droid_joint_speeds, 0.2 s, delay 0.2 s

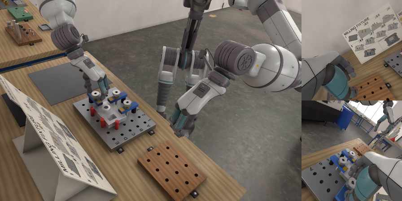R joints 24 97 -50 120 117 -30 -60, 403 -426 101, 1 1 -100, 50 87 2, 45, tips 21 25 154, 34 90 155, 9 90 154. L joints 69 25 -62 103 53 -74 22, 666 -85 226, 0 0 -100, -71 71 0, 28, tips 22 -34 153, 34 -82 155, 9 -82 154. Torso joints 563. Camera 1188 -231 755, -76 4 -64, -4 99 12

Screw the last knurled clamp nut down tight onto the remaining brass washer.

[0.12, -0.32, 0.18, -0.23, -0.12, -0.94, -0.66, 0.69, 0.001, 0.025, 0.000, 0.000, -0.025, 0.000, 0.000, -0.015, 0.005, 0.00, 0.00, 0.00, 0.01, 0.00, 0.00, 0.01, 0.77, 0.000, 0.000, 0.000, 0.000, 0.000, 0.000, 0.000, 0.000, 0.000, 0.000]
